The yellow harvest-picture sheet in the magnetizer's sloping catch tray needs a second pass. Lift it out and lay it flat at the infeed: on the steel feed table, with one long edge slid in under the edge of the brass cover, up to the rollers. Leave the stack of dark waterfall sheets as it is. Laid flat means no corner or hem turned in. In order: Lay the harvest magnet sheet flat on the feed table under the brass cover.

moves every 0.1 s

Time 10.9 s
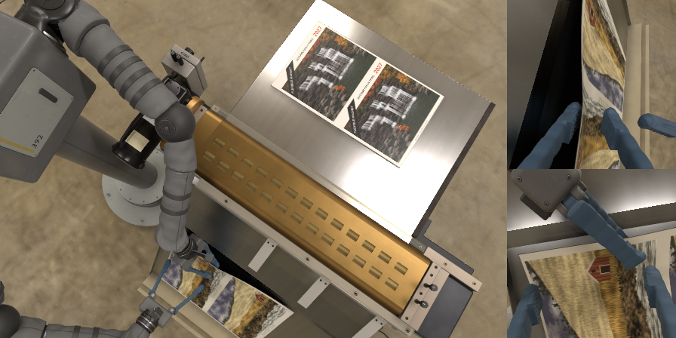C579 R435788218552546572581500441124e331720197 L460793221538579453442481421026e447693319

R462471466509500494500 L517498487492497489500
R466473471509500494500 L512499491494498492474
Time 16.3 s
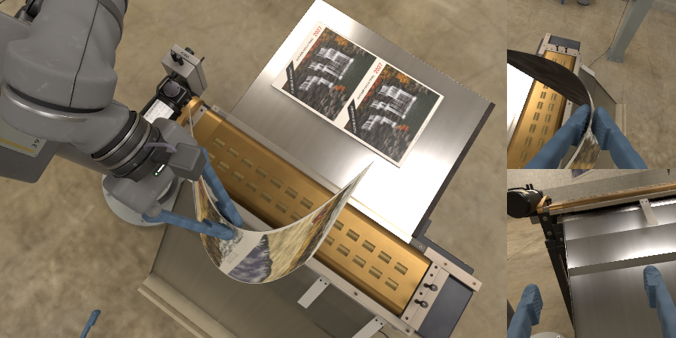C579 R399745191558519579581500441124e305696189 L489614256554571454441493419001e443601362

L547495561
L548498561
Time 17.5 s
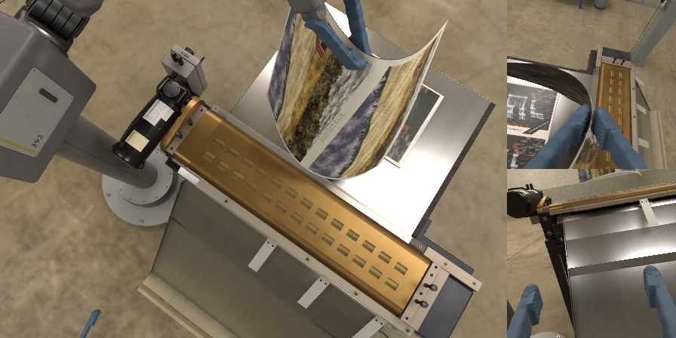C579 R399745191558519579581500441124e305696189 L539619318554571455441494420001e456617401

L535534546e506522526
L533539544
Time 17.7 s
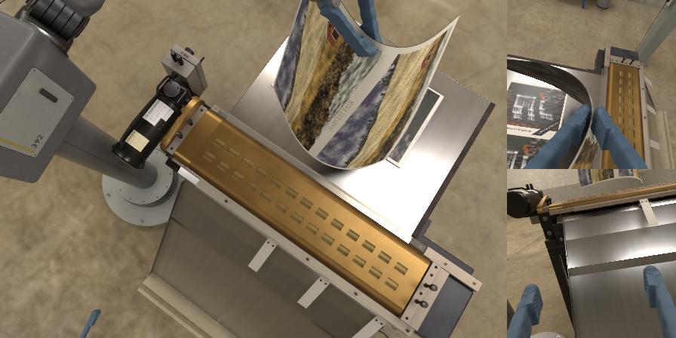C579 R399745191558519579581500441124e305696189 L545625327554571455441494420001e458621406

L531543541
L530546540
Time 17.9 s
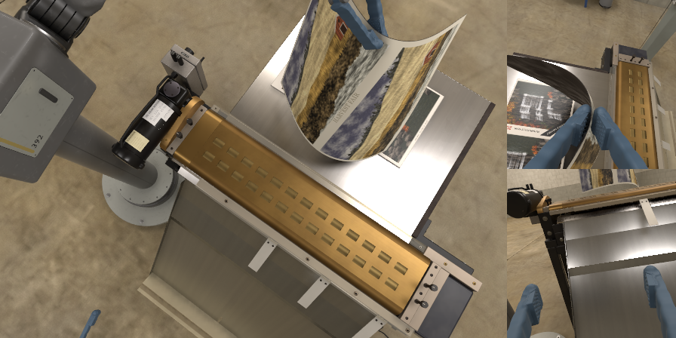C579 R399745191558519579581500441124e305696189 L551633334554571455441494420001e459625410

L529548540
L529549539
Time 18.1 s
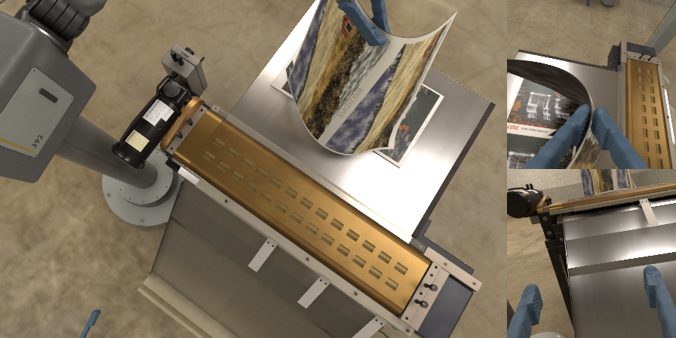C579 R399745191558519579581500441124e305696189 L556641341554571455441494420001e460631414

L528549539499500500500
L528550538
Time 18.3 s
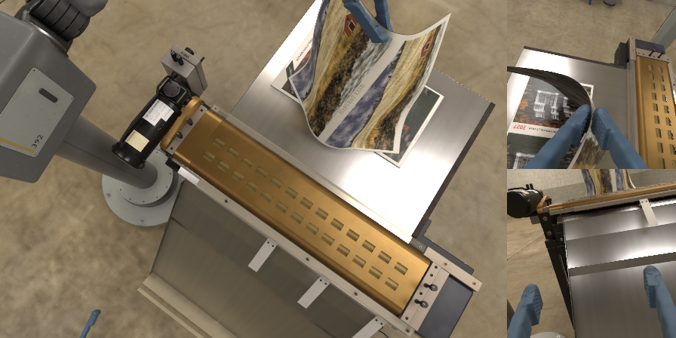C579 R399745191558519579581500441124e305696189 L562650348554571455441493420001e461636418

L527551538499499499500
L527552537
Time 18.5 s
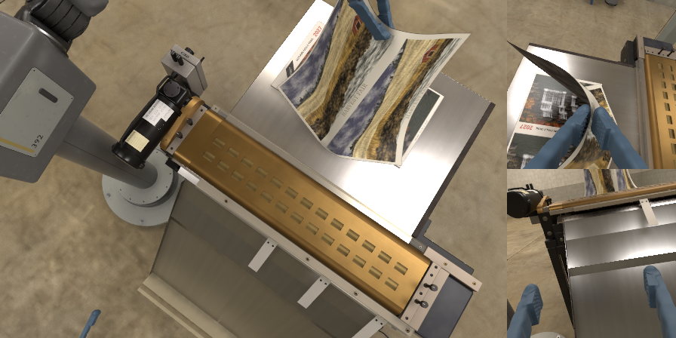C579 R399745191558519579581500441124e305696189 L567659355554570454441493420001e462641420

L526554536
L524552535500500499500
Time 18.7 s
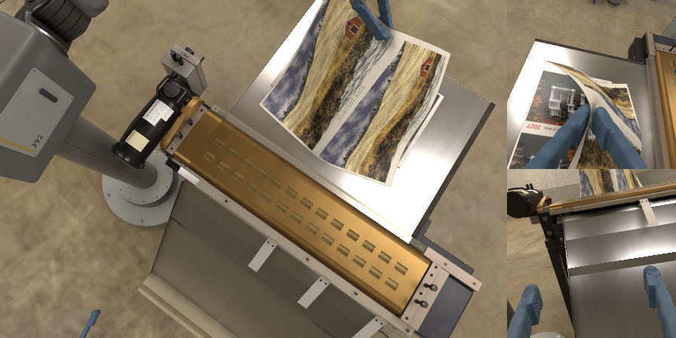C579 R399745191558519579581500441124e305696189 L571668361554570454441493419001e462646422

L521552533499500499500
L518552530
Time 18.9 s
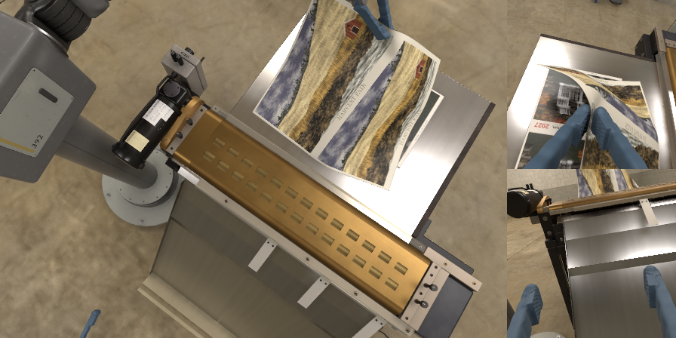C579 R399745191558519579581500441124e305696189 L575678367554570454441492419001e463651423

L516552528499500500500
L512551525498500500500
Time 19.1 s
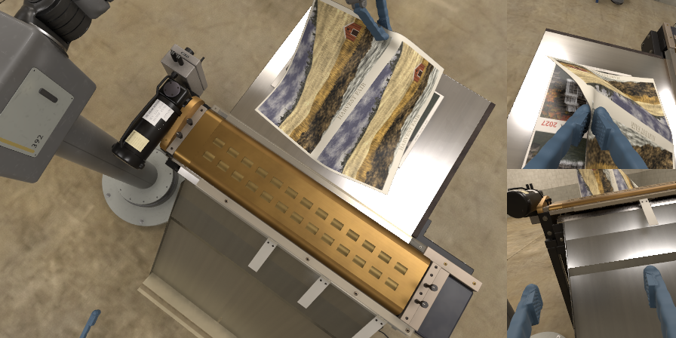C579 R399745191558519579581500441124e305696189 L578687372555569453441492420001e463655424

L509551522498500500500
L505549518497500501500
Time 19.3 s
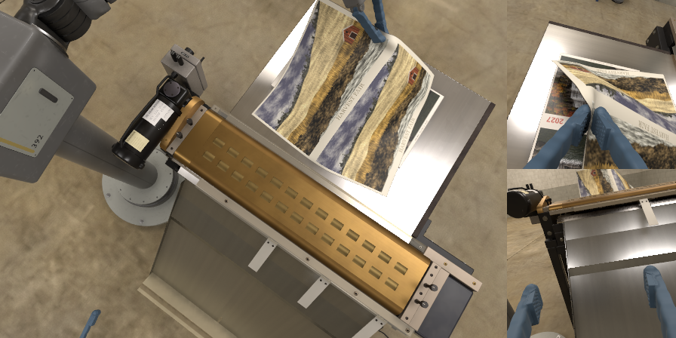C579 R399745191558519579581500441124e305696189 L580696376554569452441490420001e464660425

L502548515497500501500
L500545512497500502500
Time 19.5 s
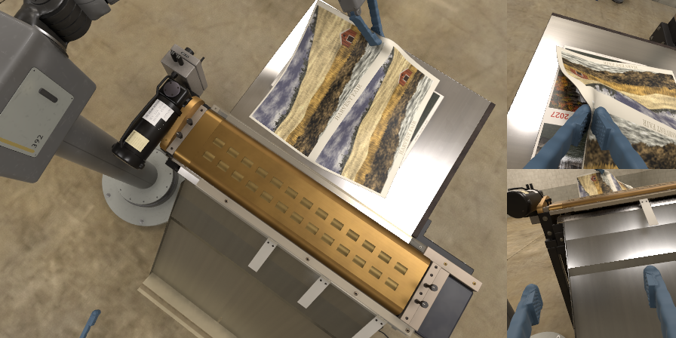C579 R399745191558519579581500441124e305696189 L581704379554568450441488420001e464664425

L498542510497500502500
L496537507e498513503
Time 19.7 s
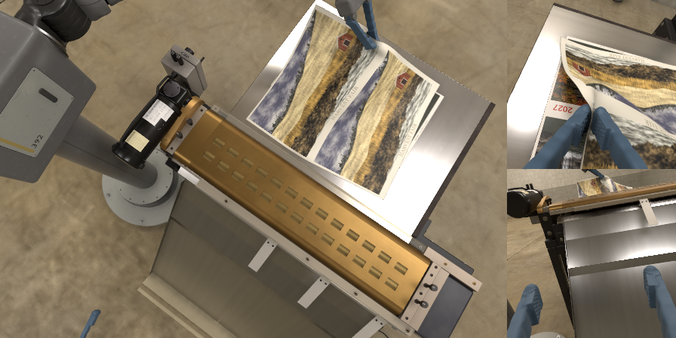C579 R399745191558519579581500441124e305696189 L581712380553568449442485420001e463668426

L495531505498500501500
L495525503498500501500
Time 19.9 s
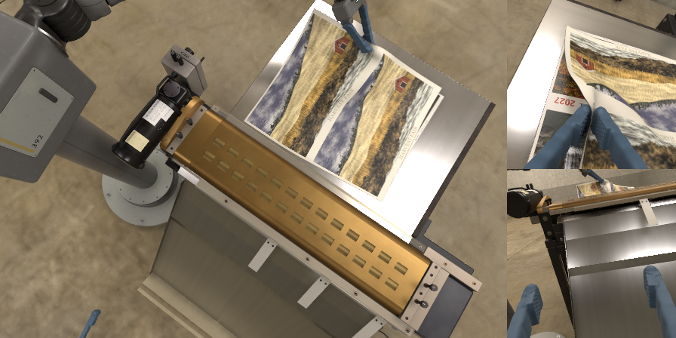C579 R399745191558519579581500441124e305696189 L580718381553567448442484420001e463670427

L495519502498500501500
L497514501499500501500
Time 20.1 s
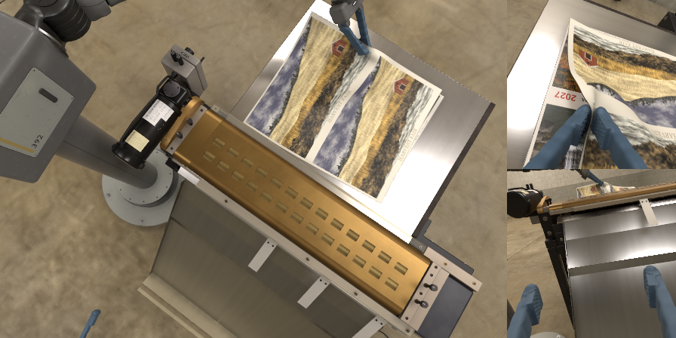C579 R399745191558519579581500441124e305696189 L579722382552567447442482421001e463672427

L498509500
L499505499
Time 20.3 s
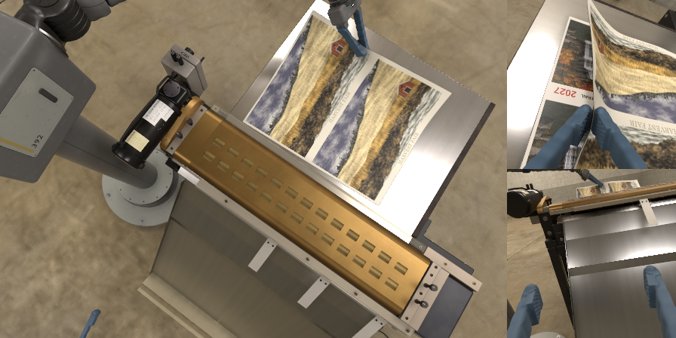C579 R399745191558519579581500441124e305696189 L579724382552567447442481421001e463672428

L500502500500500500500
hold
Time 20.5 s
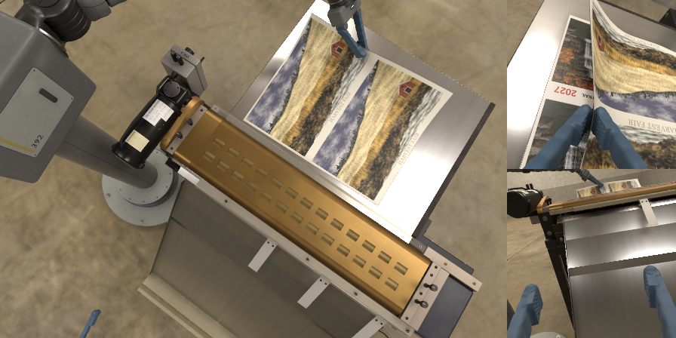C579 R399745191558519579581500441124e305696189 L579724382552567447442482421001e462673428

L500499500499500500500
hold
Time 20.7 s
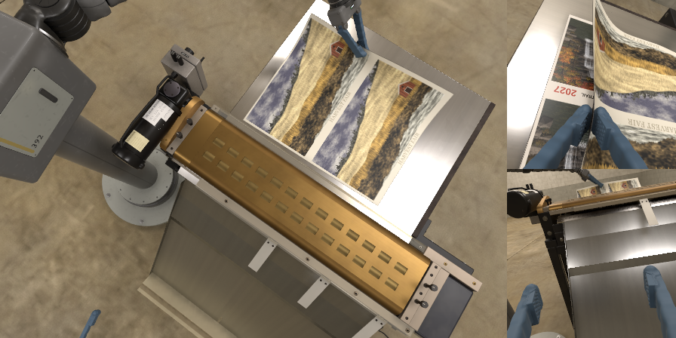C579 R399745191558519579581500441124e305696189 L579724382551567446442481421001e463673427

hold
hold
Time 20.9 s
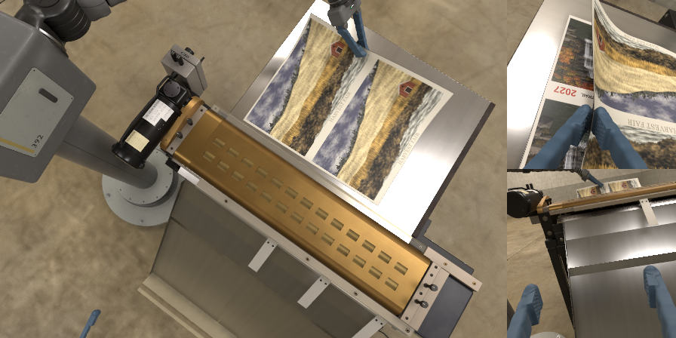C579 R399745191558519579581500441124e305696189 L579724382551567446442481421001e462673428

L499500496
L497500491
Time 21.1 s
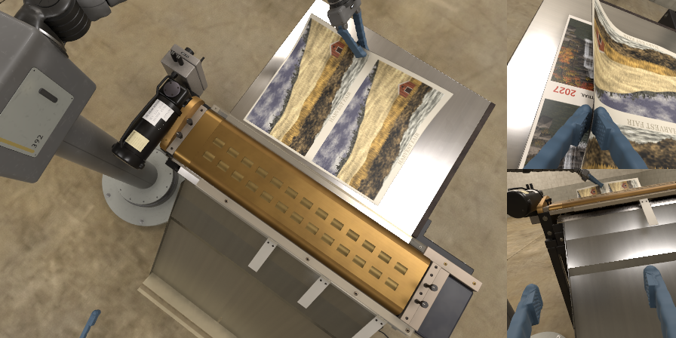C579 R399745191558519579581500441124e305696189 L578724381552567446442481421001e462673428

L495500483
L493499476
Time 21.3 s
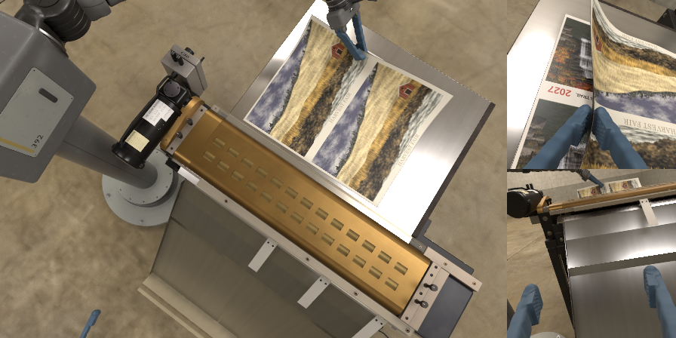C579 R399745191558519579581500441124e305696189 L577724378552567446442481421001e462672428

L492500471
L491500468
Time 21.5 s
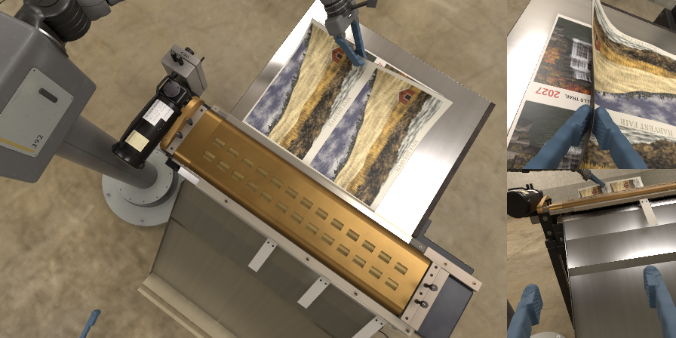C579 R399745191558519579581500441124e305696189 L576724373552567446442481421001e462672429

L490501467
L490500467
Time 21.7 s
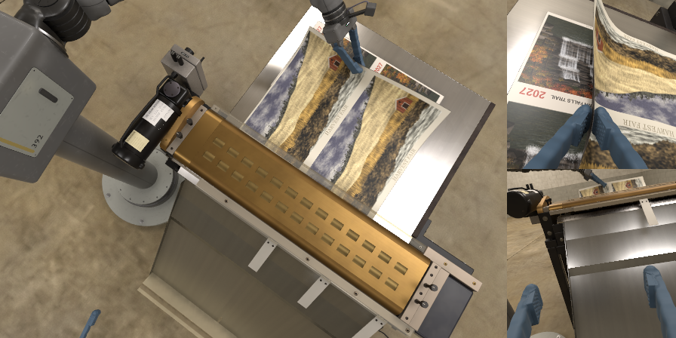C579 R399745191558519579581500441124e305696189 L574724367552567447442481421001e462672429

L491500468
L491500469
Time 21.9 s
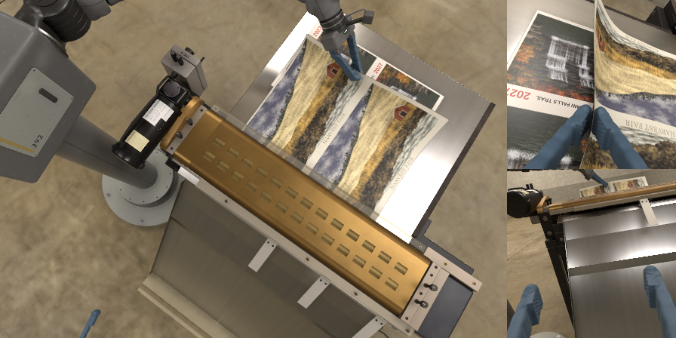C579 R399745191558519579581500441124e305696189 L573724362552567446442481421001e462671429

L492500472
L492500475
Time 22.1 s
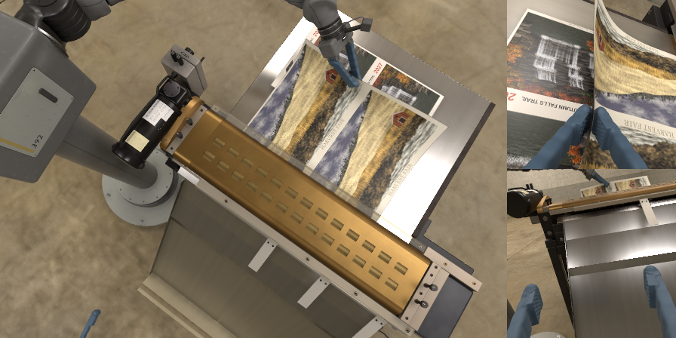C579 R399745191558519579581500441124e305696189 L571724357552567446442481421001e462671428

L492500480
L493500484
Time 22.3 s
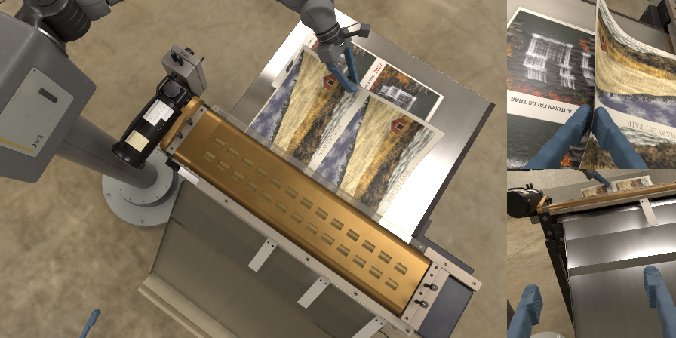C579 R399745191558519579581500441124e305696189 L570725354552567446442481421001e463670427

L495499488
L497499491
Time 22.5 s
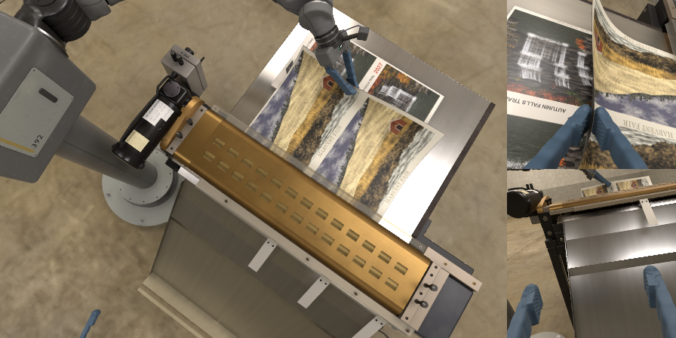C579 R399745191558519579581500441124e305696189 L569724352551567446442481421001e463670427

hold
hold
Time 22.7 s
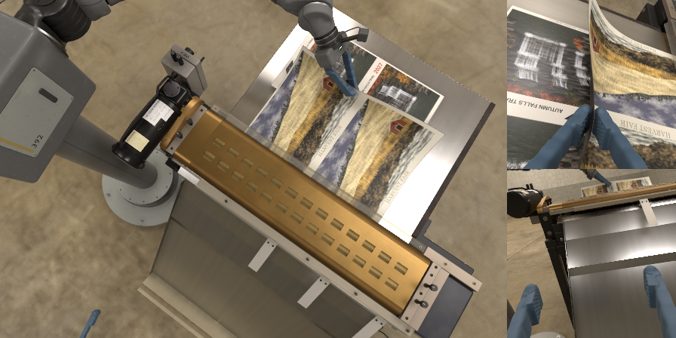C579 R399745191558519579581500441124e305696189 L568724351551567446442481421001e463670427

hold
L499501499
L498501499
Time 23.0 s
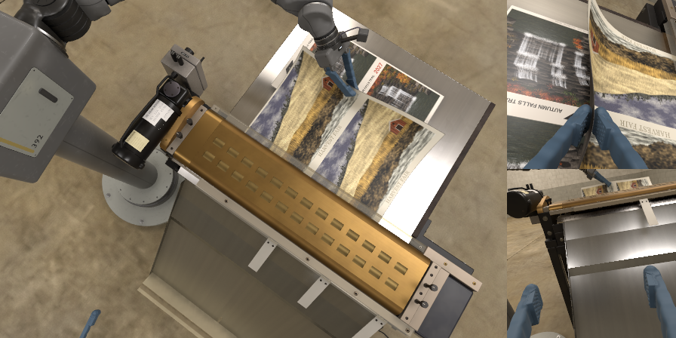C579 R399745191558519579581500441124e305696189 L568724351551567446442481421001e463670427

L497501500
L496501500
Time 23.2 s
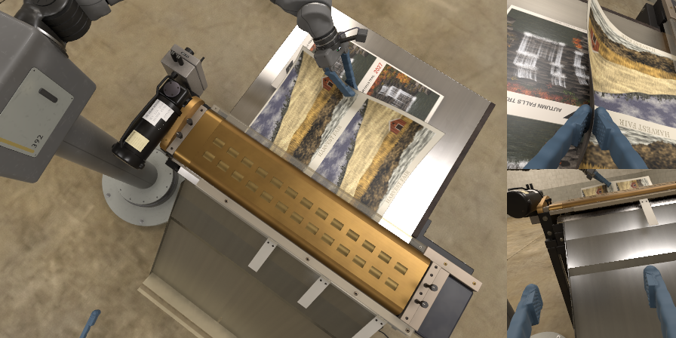C579 R399745191558519579581500441124e305696189 L568724351552567446442481421001e463670427

L496501500500500501500
L497502500500500501528
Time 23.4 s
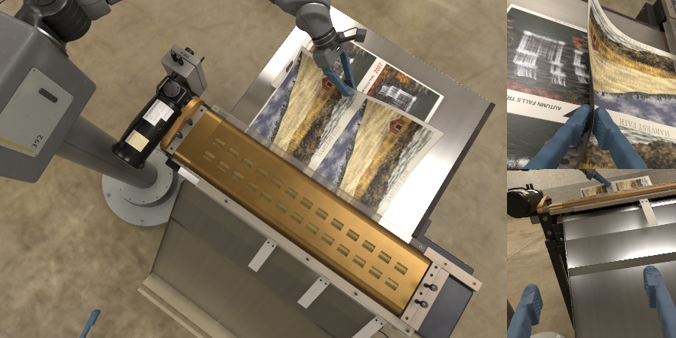C579 R399745191558519579581500441124e305696189 L567724351551567446442481421001e462670428

L498501499e500496500
hold
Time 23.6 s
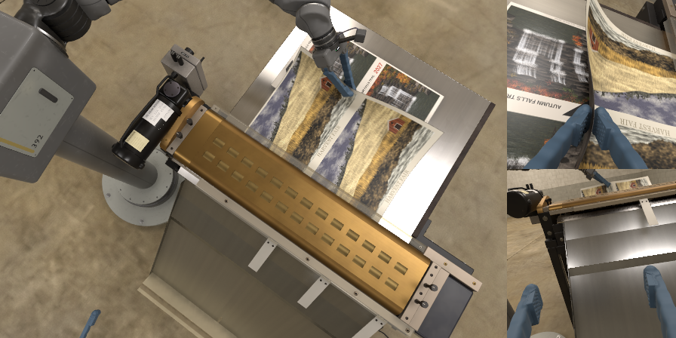C579 R399745191558519579581500441124e305696189 L567725351551567446442481421001e462669428

hold
hold
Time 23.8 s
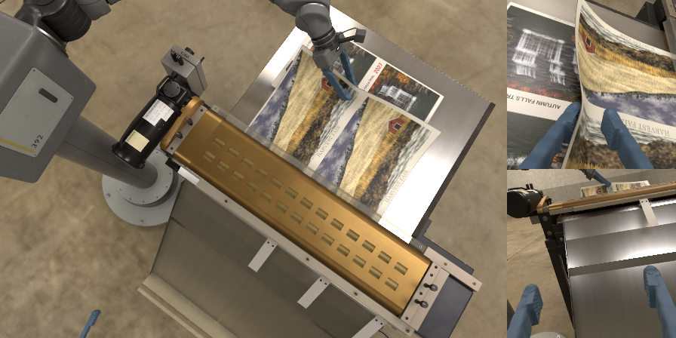C579 R399745191558519579581500441124e305696189 L567725351551567446442481421030e462669428

hold
L500500500500500500528
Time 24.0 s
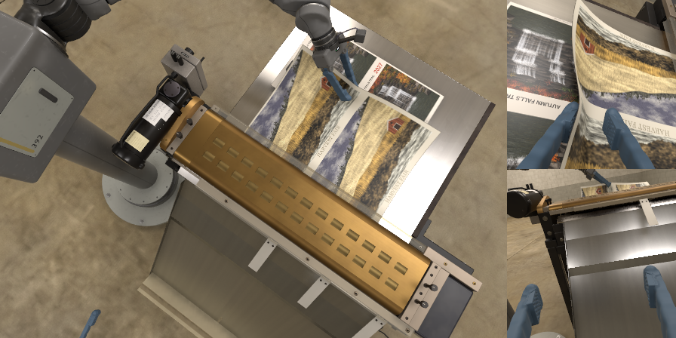C579 R399745191558519579581500441124e305696189 L567725351551567446442481421035e462669428

L501501501
L502503503500500500531
